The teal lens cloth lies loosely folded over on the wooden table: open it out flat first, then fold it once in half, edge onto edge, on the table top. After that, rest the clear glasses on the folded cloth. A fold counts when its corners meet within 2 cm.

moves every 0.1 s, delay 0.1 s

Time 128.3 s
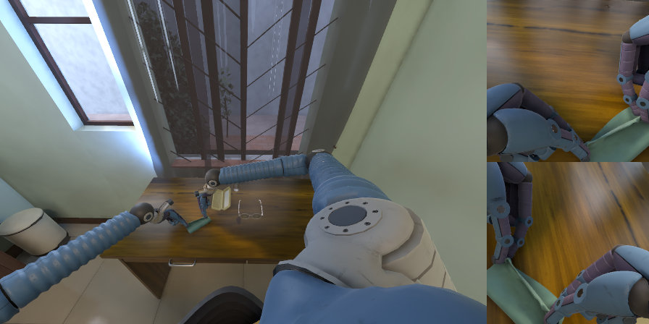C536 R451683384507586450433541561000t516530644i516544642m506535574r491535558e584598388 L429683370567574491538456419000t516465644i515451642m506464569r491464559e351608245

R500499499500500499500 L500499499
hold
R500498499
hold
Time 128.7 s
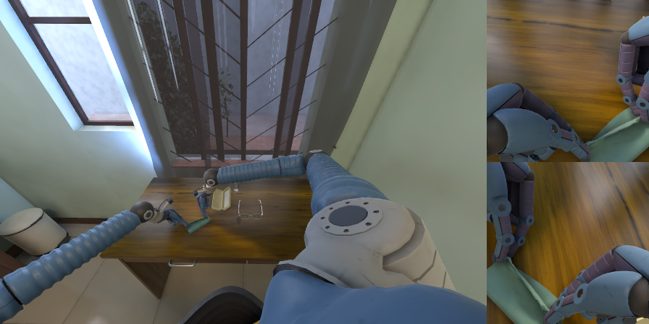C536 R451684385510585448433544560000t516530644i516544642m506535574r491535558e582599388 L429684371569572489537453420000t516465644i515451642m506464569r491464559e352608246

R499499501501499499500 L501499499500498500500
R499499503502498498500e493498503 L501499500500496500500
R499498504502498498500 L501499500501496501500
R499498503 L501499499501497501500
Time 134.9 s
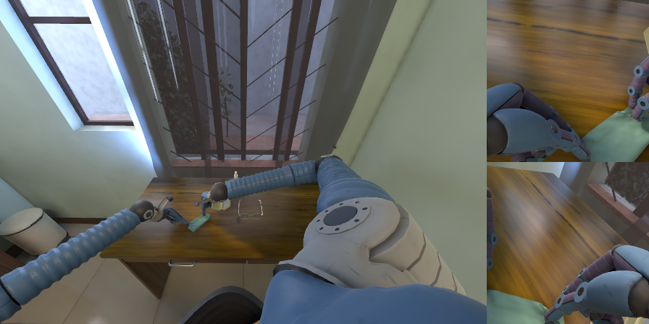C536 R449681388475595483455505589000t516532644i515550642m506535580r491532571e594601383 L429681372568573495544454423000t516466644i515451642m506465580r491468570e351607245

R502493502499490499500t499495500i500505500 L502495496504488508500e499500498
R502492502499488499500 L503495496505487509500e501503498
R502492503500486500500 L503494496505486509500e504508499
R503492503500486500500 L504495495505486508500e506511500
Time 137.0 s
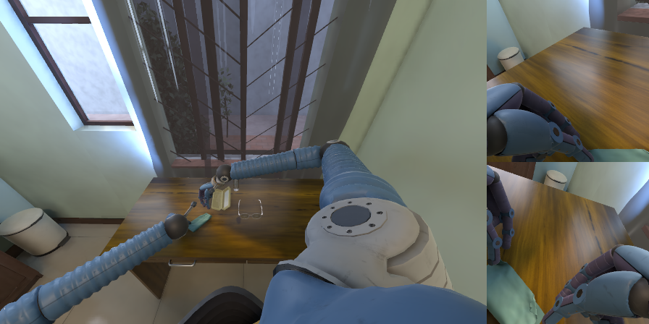C536 R453673392492595470413508548003t517528644i515558642m506534581r491532571e596587387 L431679371522588543593496463004t516473644i515440642m506466581r491468570e359619247

R500498499 L499510499t499504498e503503501
Rm500500502 L499509499
Rt499496498 L498507499
L499504498
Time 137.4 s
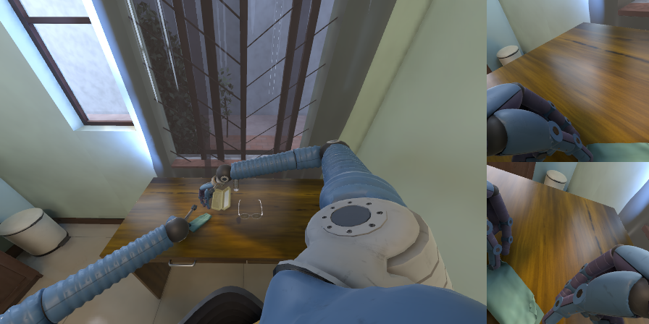C536 R453673393492595470413508548003t517528644i515558642m506534581r491532571e596587387 L430684371522588543593495463002t517470644i515440642m506466581r491468570e360620246

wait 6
Rt498493499
Lt499499498i500501500
Lt499496498i500505500
Rm500501500 Lt499495498
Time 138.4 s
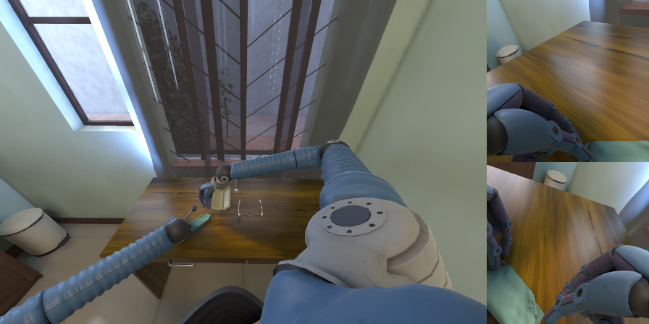C536 R453673393492595470413508548002t517529644i515559642m506534582r491532571e596587387 L430684370522588543593496463001t517469644i515440642m506466581r491468570e360621246

Lt498495498i500506500
Lt498496498i500506499
Li499506500
Li500506499m500500499
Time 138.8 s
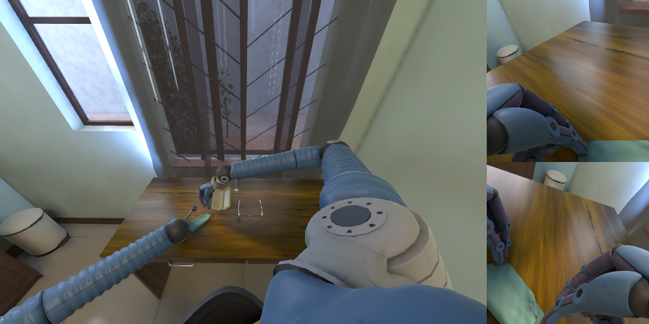C536 R453673393492595470413508548003t517529644i515559642m506534581r491532571e596587387 L430684370522588543593496463000t517458643i515445643m506465582r491468570e360621246

Lt499500499i500507499
Lt499499500i501505498
Rm500500501 Lt499493499i501511496m500501497r500500499
Lt500486498i503516493m500500496r500500496
Lt500482497i503518492
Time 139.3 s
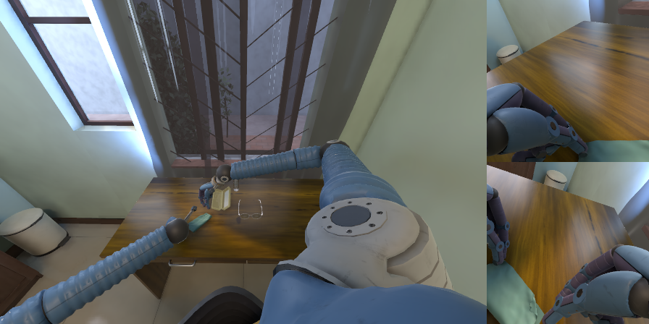C536 R453673393492595470413508548002t517529644i515559642m506534581r491532571e596587387 L430684370522588543593495463000t516458643i515449642m506465580r491468570e360621246

Lm500500496r500500496
Lm500500496r500499496
hold
Lm500500496r500499497
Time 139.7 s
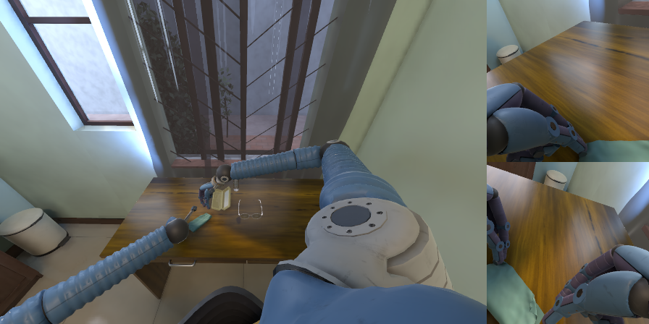C536 R453673393492595470413508548002t517529644i515559642m506534582r491532571e596587387 L430684370522588543593496463000t516458643i516449643m506465578r491468564e360621246

Lr500499497
Lm501500496r500499497
R500499498501502500500 L500498499500502500500m501500496r500499497
R500499497501505501500 L500498499501505499500r500499497
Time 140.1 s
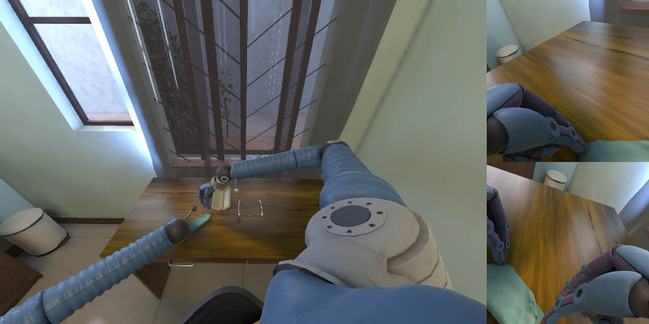C536 R453673393492595471413508549002t517529644i515559642m506534582r491532571e596587387 L430685370522588543593495462000t516458643i516448643m507465576r491466561e360621246

R500500495502509503500 L499498499501508498500m500500496r500499498
R500501494503512503500e505504496 L499497499501510498500r500498498e491491496
R499501493503514503500 L499497499501513498500m500500496
R498501494502514503500 L498497499501515498500
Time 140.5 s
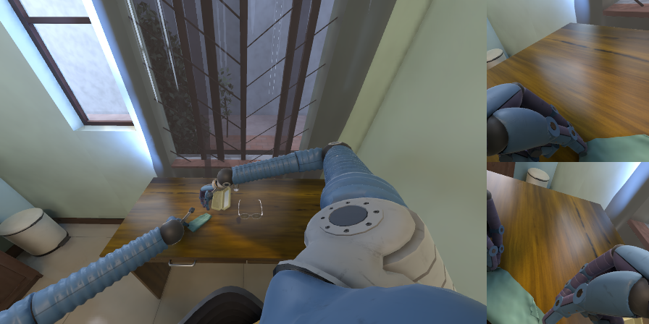C536 R453674391485596475421503561002t517529644i515559642m506534582r491532571e598588386 L430684371529587541587494451000t516458643i516448643m507465575r491465558e357619244

R497502495502514503500 L497498499501516497500i502518492m500500496
R497502496501514501500 L498497500501516497500e488484496
R497503495500513500500 L498497500501516497500
R496503496500513500500 L499497500501516497500m500500496
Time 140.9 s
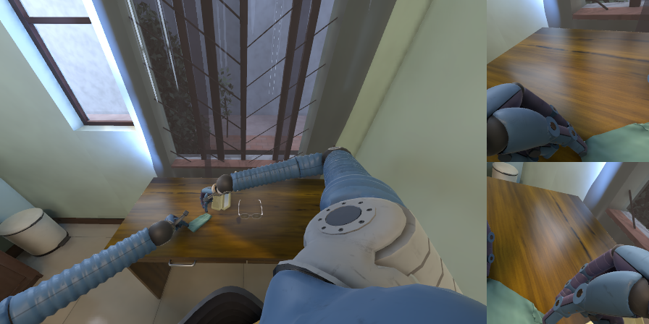C536 R451676390477595481435500576002t517529644i515559642m506534582r491532571e598592384 L430684371540585533573492432000t516458643i515448643m506466574r491464557e352613241

R497504496501513500500 L498498500501514497500
R497503496501512500500 L498497500500512498500
R498503496500510500500 L499497499500509498500m501500496
R498504496500508500500 L500497499500505499500
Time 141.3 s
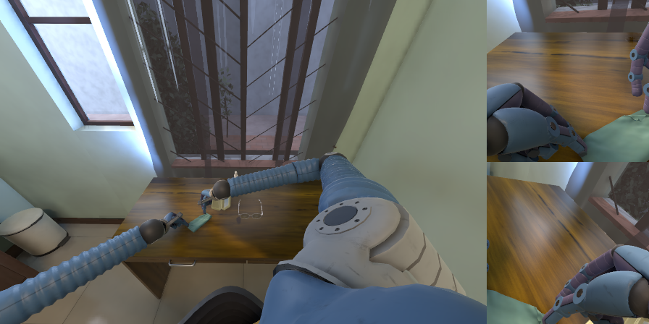C536 R450678389474595485450500587002t517529644i515559642m506534582r491532571e596598383 L430683370549584525558490419000t516458643i515448643m506466573r491464557e348607240

R498506497501506500500 L500497499500502499500
R499507497501505500500 L501496499m500500496e500496504
R500505498 Le500497503
R500501498500501499500
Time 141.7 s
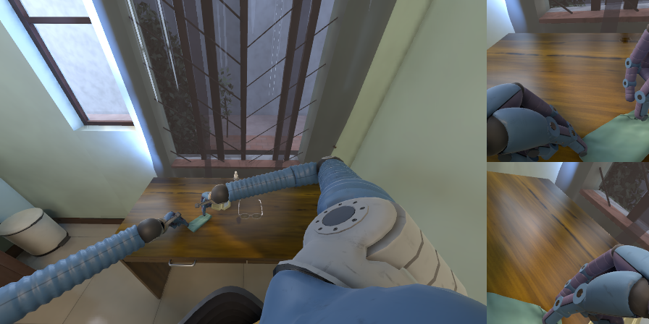C536 R449681389473595488458500591002t517529644i515559642m506534582r491532571e595603382 L430683370551583523555489417000t516458643i515448643m507466572r491464557e347604240

hold
R500498499 Lm501500496
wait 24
R500501498t499496499i500499500
R499504497t499494499i500501500
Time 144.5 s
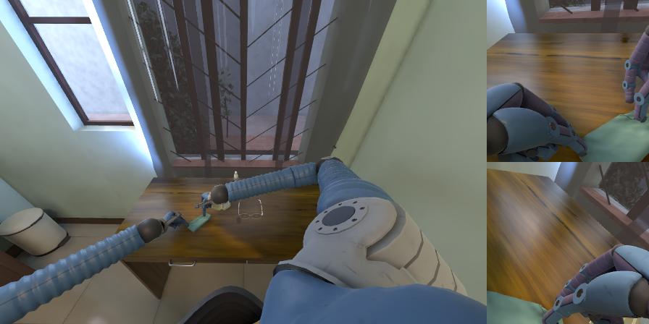C536 R449682389474596488458500591002t517529644i515559642m506534582r491532571e594603382 L430683370551583523555489417000t516458643i515448643m507466571r491464557e347604241

R499505497
R500505498
R500503499
hold
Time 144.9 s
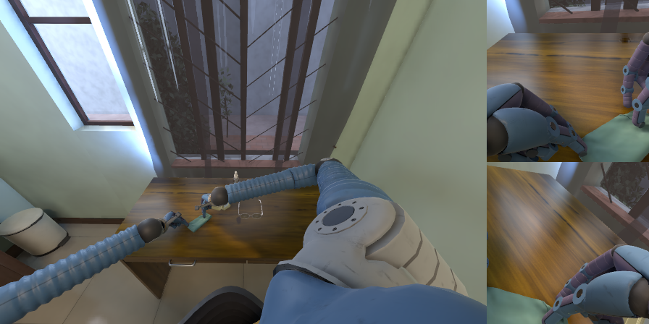C536 R449684388474596488458500591004t517528644i515560642m506534582r491532571e594605381 L430683370551583523555489417000t516458643i515448643m507466571r491464557e347604241

Rt498494499m500501500
hold
Rt497493500m500500499
Rt497492500
Rt497492500
Rt497494500
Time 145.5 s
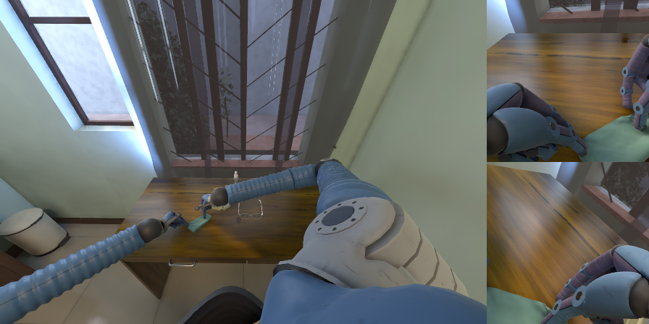C536 R449685388474596488458500591009t516523644i515560642m506534581r491532571e593605381 L430683370551583523555489417000t516458643i515448643m507466571r491464557e347604241

Rt499502500i500497500
R501499498t500505500i500495500
Ri500494500e499498501
R500499497t499505500i499494500
R500499498t499505500i500494500
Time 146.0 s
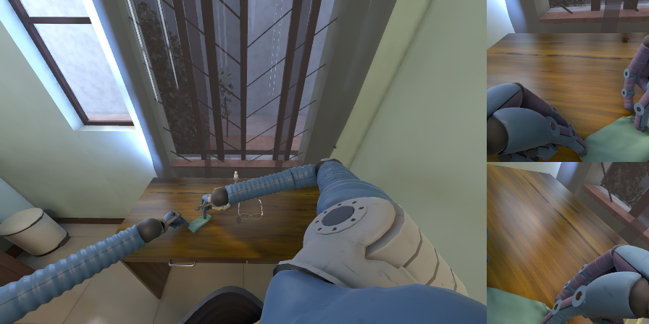C536 R449685388474596488458500591005t516524644i515556643m506533581r491532571e594604382 L430683370551583523555489417000t516458643i515448643m507466571r491464557e347604241

R500500497t499505500i500494500
Ri500493499
R500499498t499505499i500494499
Ri500494499
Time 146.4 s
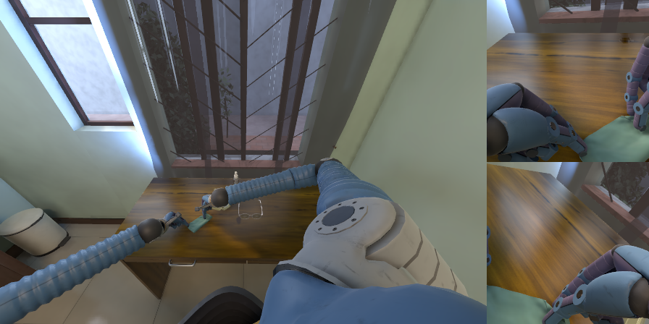C536 R449685387474596488458500591000t516528644i515549643m506534581r491532571e593604382 L430683370551583523555489417000t516458643i515448643m507466571r491464557e347604241

Rt499505499i500495500
Rt498505499
Rt498505499
Rt499505499
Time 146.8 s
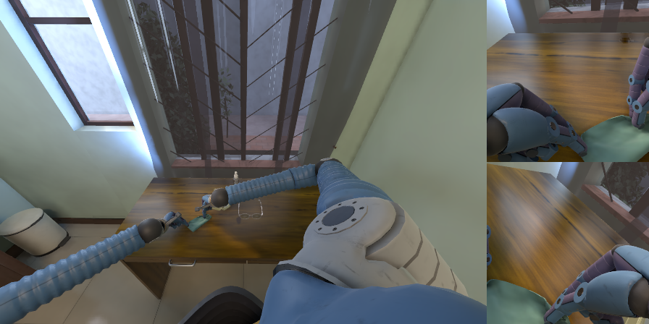C536 R449685387474596488458500591000t516532644i515544643m506535581r491532571e593604382 L430683370551583523555489417000t516458643i515448643m507466571r491464557e347604241

hold
hold
Rt499505499
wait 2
R500498499t499503500i501494498
R500497499t499510500i502489495m501500497r500500497
Rt500516498i504483491m501500496r500500496
R500495499t500518498i504482491
R500494499t500518498m500500496r500501496
R500493499i503483491m500500496r500501496
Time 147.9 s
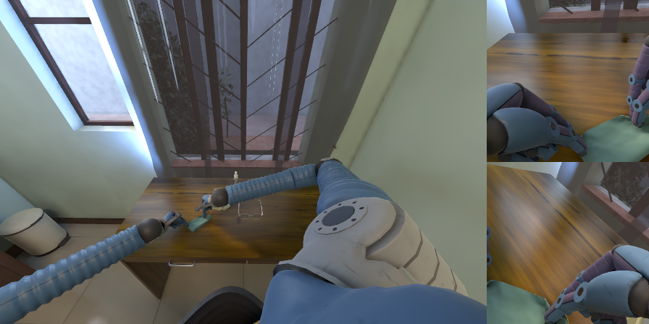C536 R450684387474596488458500591000t516533644i515543643m507535579r491532567e594604381 L430683370551583523555489417000t516458643i515448643m507466571r491464557e347604241

R500492498
Rm500500496r500501497
R500496499m500500496r500501497
Rr500501497
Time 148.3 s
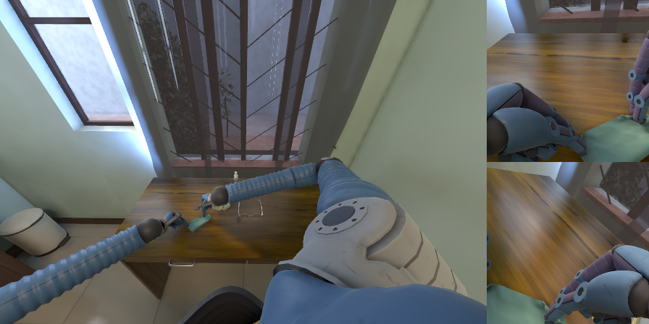C536 R450682387474596488458500591000t517533644i518543643m506536577r491533563e594603382 L430683370551583523555489417000t516458643i515448643m507466571r491464557e347604241

Ri500486491m500500496r500501497
Rt499517498r500501498
Rt500518498i502485491m500500496r500502498
Rt499510499i502492496r500501497
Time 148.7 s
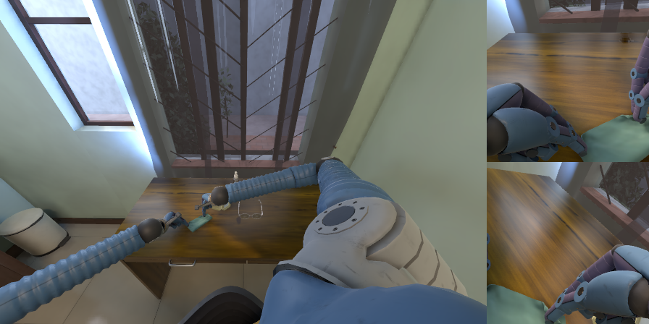C536 R450682387474596488458500591000t516534644i515544642m506536576r491534559e594603382 L430683370551583523555489417000t516458643i515448643m507466571r491464557e347604241

Rt499502499i500497498r500501498
Ri497497498m501500496r500499502
Rr500499504
Ri501496498r500498505
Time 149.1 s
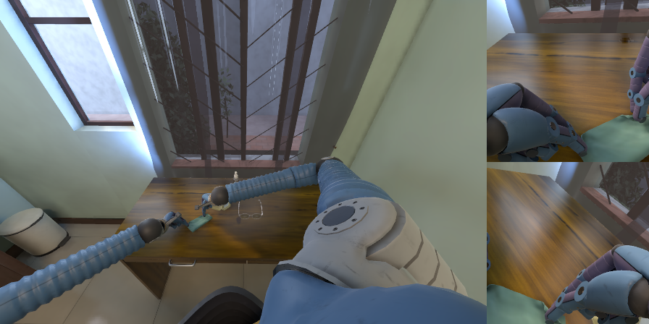C536 R450682387474596488458500591000t517535644i515546643m506536574r491535557e594603382 L430683370551583523555489417000t516458643i515448643m507466571r491464557e347604241

Rt499501499i501496498m500499498
Rm500499499r500499502
Rt499500499r500500502
hold
Ri501496498m500500499r500500501
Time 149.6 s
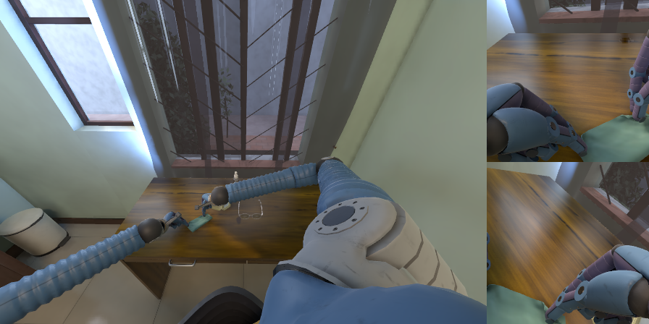C536 R450682387474596488458500591000t517535644i515547643m507536574r491534563e594603382 L430683370551583523555489417000t516458643i515448643m507466571r491464557e347604241

Ri500497498
hold
Rt499499499
Ri501496499m499499499
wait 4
Ri501496498
hold
Rt499498499m499500499
hold
Ri501497499
R500498498500498500500t499496499i501499499m500499500r500499501 L501494499
R500497497501494499500t499492499i500505500m499500503r500499504 L503490498
R501496497501490497500t498489499i499510500m499499506r500498506 L504491499501502501500
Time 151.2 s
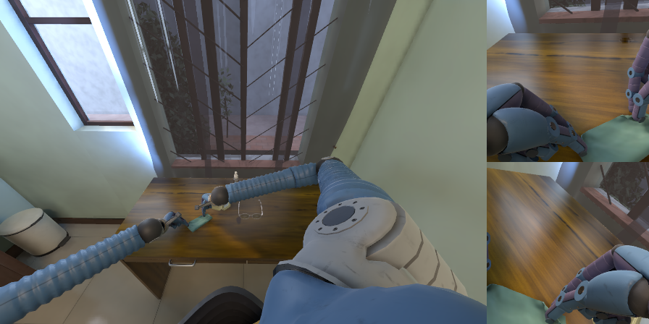C536 R450682387474596487457500590000t517535643i517548643m505536575r491533564e594603382 L430683370551583523555489417000t516458643i515448643m507466571r491464557e347604241

R501496496501487495500t498489499i499510500m500499506r500499506 L504494499502504501500
R501496495501485495500m500500503 L505497499502506501500
R501495494502483495500m500500502 L506499499503508501500
R502496495503482495500t499493499m499500501 L507499500503509501500t500491499i502514494
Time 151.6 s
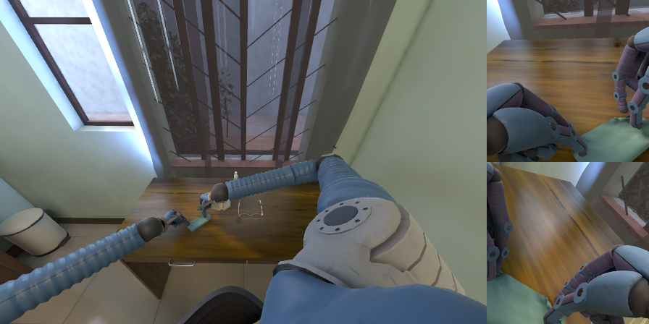C536 R450682386482597485441502581001t516531644i516558643m505534580r491531570e594600383 L432681370551583522551492414000t516458643i515448643m507466571r491464557e347603241

R502498495504482496500e497489506 L506499500503509502500t499499499i500507497r499499498e500491509
R502499496504483496500 L505499500503508502500t499501499i500504498m500499497r500501501e500491509
R502499496504485496500t499495500i501500501 L503501499502507501500m500498499r500502504
R501500497503488497500 L503502499501504500500t499501499m500498500r500503506
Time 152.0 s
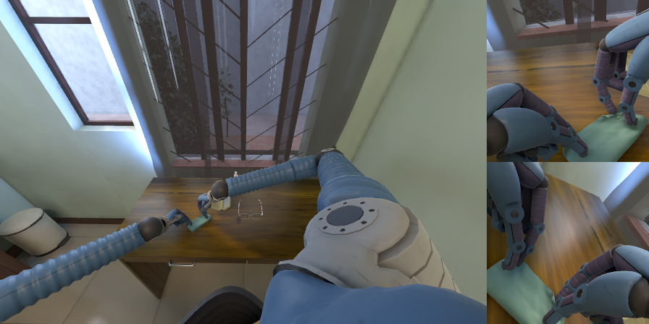C536 R452681384492599487422502563003t516529644i516559643m504534581r491532571e593595386 L435681370551584519539497408000t517459643i514448643m507466571r491464556e346599243

R501500497502490498500i501500500 L503503499501502500500m500499501r500502505
R501504497501494499500t499498500 L502506498i501505498m500500501r500501503
R501508498 L500506498t499502499m500500501
R501507498t499500500i499499500 L500504499r500500501
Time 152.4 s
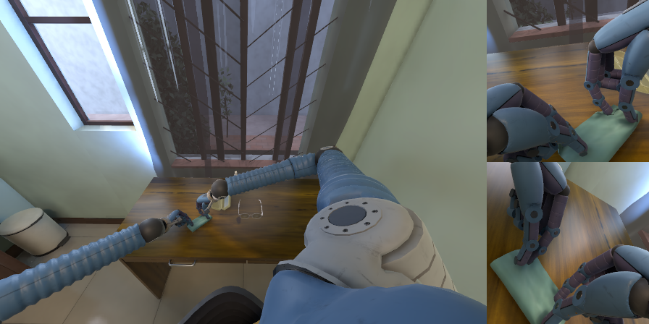C536 R452682383497599490414503551006t516525644i518559643m504534581r491532571e592594386 L436683370552584518535498407000t517458642i515447643m507466572r491467563e347600244

R500502499m501500500 Lt499496498i501507498m500499501
Ri498499500 Lt499490497i501513495m500499500
Rt500504500i499496498m501500499r500500499 Lt499484496i502518492m500499498r500499498
Rt500511500i500489496m501500496r500500496 Li503519492m500500496r500499497
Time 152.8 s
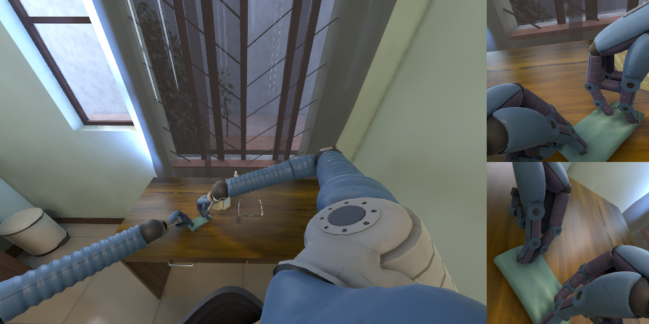C536 R453684383497599490414503551006t515525644i517558643m505534581r491532571e592595386 L436684370552584518535498407000t517456642i515446643m506465573r491467564e347601244

R500499498t500517499i501484493 Lt500486497m500500496r500499497
R500501498t500516499m501500496r500500496 Lr500499497
R500503498t499494500i499507503m500500502r500500503 Lm501499496r500499497
R500503499t499492500i498508504m501500502 Lt499485497i502520491
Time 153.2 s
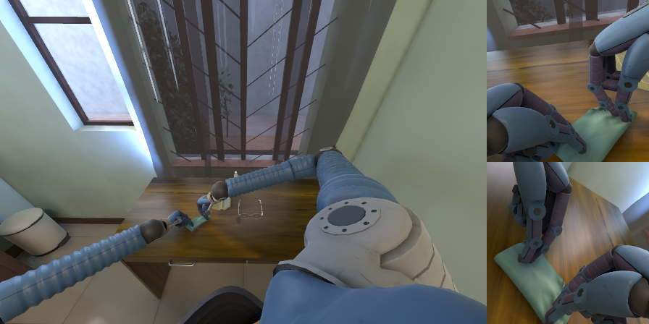C536 R453685383497599490414503551000t516534644i517547639m506535578r491532567e592595386 L436684370552584518536498407000t517455642i515446643m506465570r491466560e347601244

R500498499t498491500
Rt498492500 Lm500499497r500499499
Rt498494500
Rt498498500
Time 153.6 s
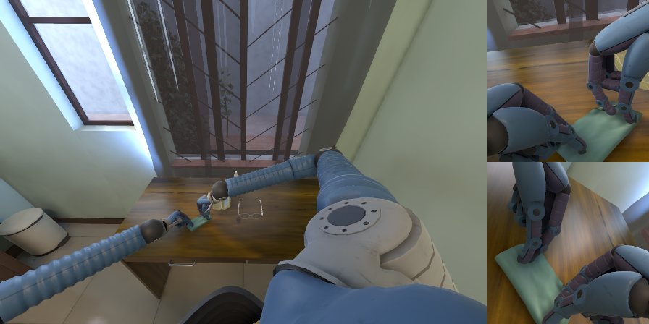C536 R453685383497599489414503551002t516527644i515555643m506534580r491532570e592595386 L436684370552584518536498407000t517455642i514447643m507465569r491465558e347601244

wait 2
R500500499t498500500
R500501499
R500502498
hold
Rt498501500
hold
Ri500500499
hold
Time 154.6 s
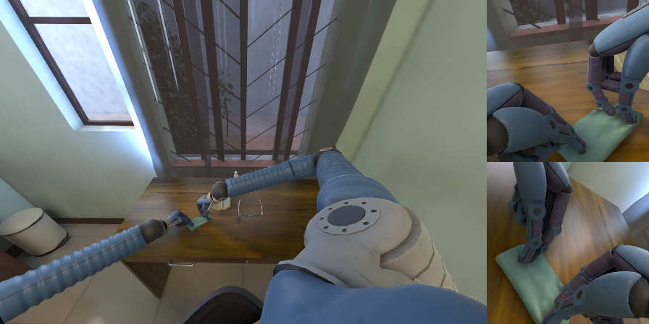C536 R452685383497599489414503551003t515527644i515555641m506534580r491532570e592595386 L436684371552584518536498407000t517455642i514447643m507465569r491464557e347601244

Rt498502500
hold
Ri500500501
hold
R500502499t498502499
L500499499
Ri500501500
L501500499
Rt497500500 L502500499
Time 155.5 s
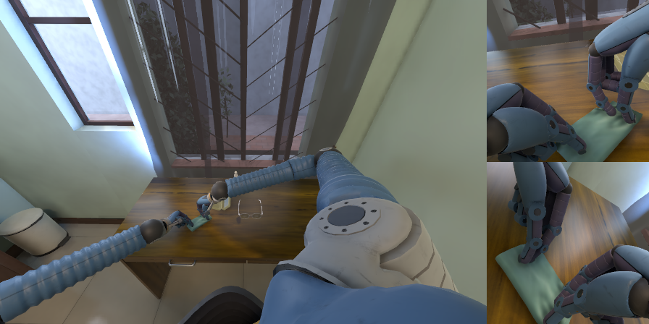C536 R452685383497599489414503551001t515529644i515555642m506535580r491532570e592595386 L436685371552584518536498407000t517455642i514447643m507465569r491464557e347601244

L503500498
Ri499500500 L504500497
L504499496
Rt497500500 L504499495
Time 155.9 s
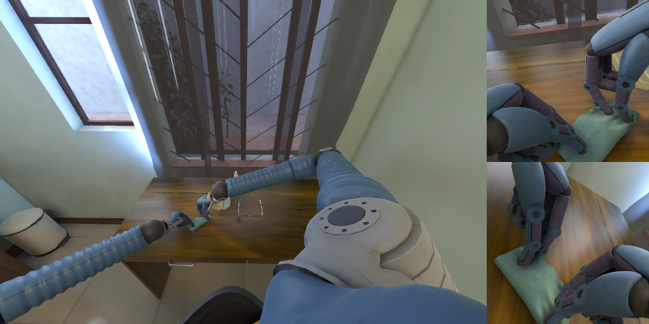C536 R452685383497599489414503551001t515529644i515555642m506535580r491532570e592595386 L437685370552584518536498407000t517455642i514447643m507465569r491464557e348602244

L503499495
L503499496
L504499496
L504499496
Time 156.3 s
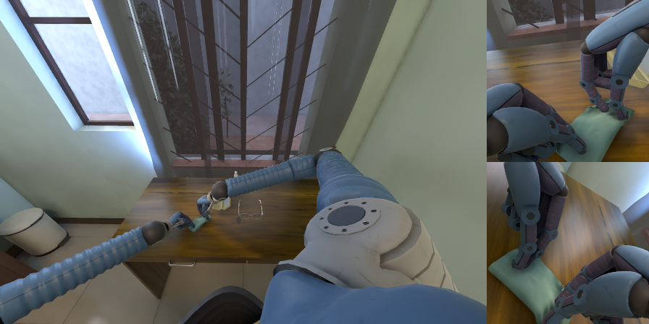C536 R452685383497599489414503551001t515528644i515555642m506535580r491532570e592595386 L438685369552584518536498407000t517455642i514447643m507465569r491464557e348603243

hold
Rt497499500 L501499498
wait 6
L499499499
L498499501
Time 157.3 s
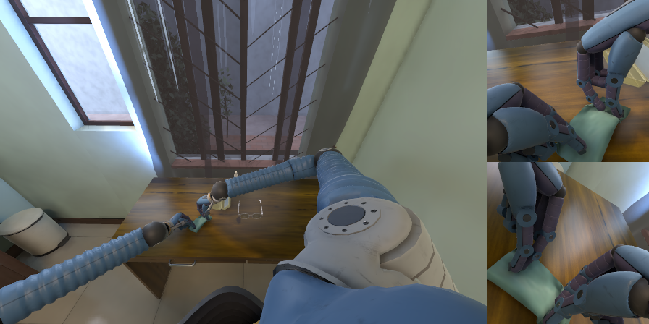C536 R452685383497599489414503551002t515528644i515555642m506535580r491532570e592595386 L439685368552584518536498407000t517455642i514447643m507465569r491464557e348604243

L496500502
L496500503
L495500503
L495501503
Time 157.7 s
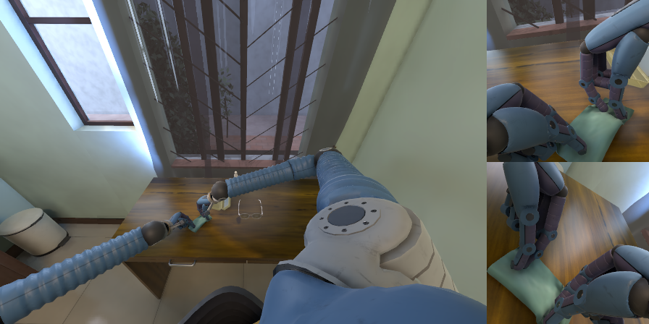C536 R452685384497599489414503551002t515528644i515555642m506535580r491532570e592595386 L438685369552583518535498407000t517456642i514447643m507465568r491464557e348603243

L495501502t500484497
L495501502
L496501502
hold
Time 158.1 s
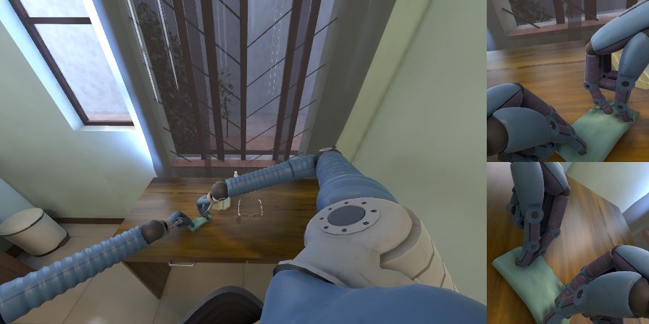C536 R452685384497599489414503551001t515528644i515555642m506535580r491532570e592595387 L436685371552583518535498406000t517457642i514448642m507465568r491464557e348602244

Rt497498500 L499501500
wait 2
R500495499 L499497499t499486498i503516494m500499499r500501501
R499489499500500501500 L499494499t498498500i502508496m500500502r500502505
R495489500499501504500t499499500 L502491500t498511502i501500499m500501509r500504511
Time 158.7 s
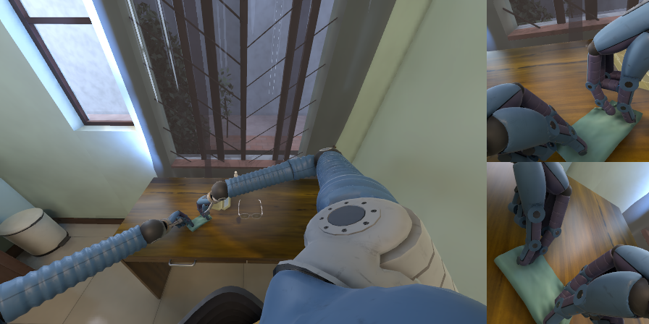C536 R452684384497599489414503551002t514528644i515555642m506534580r491532570e592595386 L436685371552584518535498407000t517457642i514448643m507465568r491464558e348602244

R492492501498503508500t500501500 L505490500t498515502i501498499m500501507r500502509
R490495502498504511500 L507494500r500501507
R488497503498504512500 L507498500m500499504r500501504
R489499502498504510500t499500500 L506502500m500499503
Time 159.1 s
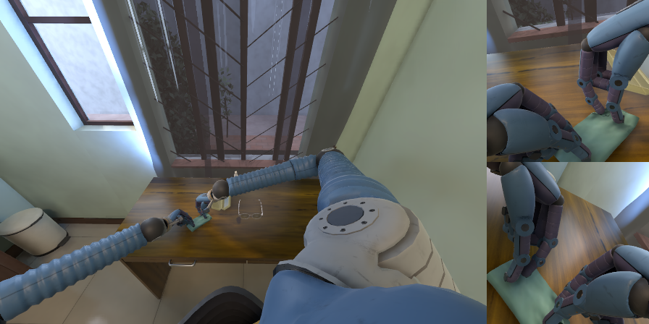C536 R449681384487598487416496554002t515528644i515555642m506534580r491532570e594595385 L438682371552584518536498407000t517467644i515446642m506468574r491467568e348601244

R492502501498503507500t499499499m500500501 L503504500m500500503
R496506500 L501505499m500500503
R498509499 L500505499
R499506499t499498499 Le503500505
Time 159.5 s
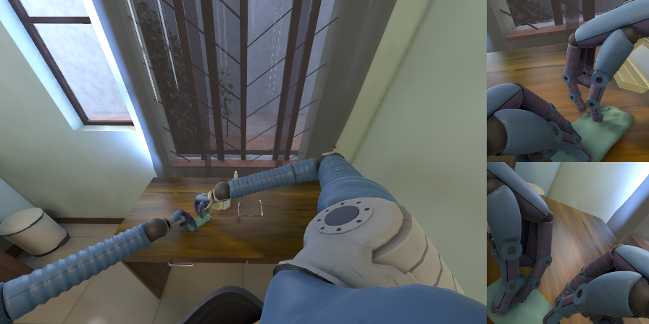C536 R445683385476596485419489558001t516529644i515555642m506535581r491532570e594599383 L439684371552584518535498407000t516470644i515445642m506469576r491469571e349603245

R500501499t499498499
Lt498503500
Rt498497500 Lt497503500
Rt497496500m500499500 L500500499
L500501499t497504500i499499501
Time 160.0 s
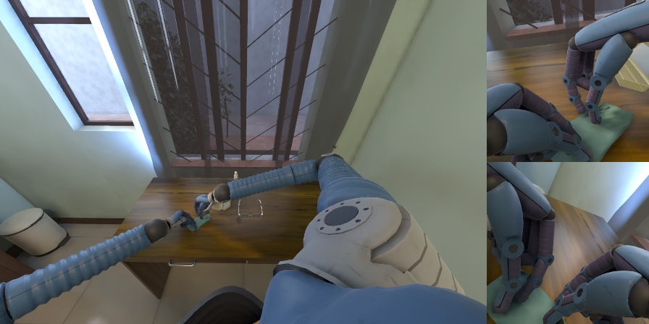C536 R444685385476596485419489558000t516530644i515555642m506534581r491532570e594600383 L439685372552584518536498407000t517470644i516446642m506469576r491469571e349603245

Rt497496500 L501501499t496504500
L501502499
Rt497497500
L502503498t496504499i499497501
Rt496497500
Lt495504499
L501502498i499496501
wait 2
R502500501t496496499 L501503498
R504500503 Lt495505499i500496502
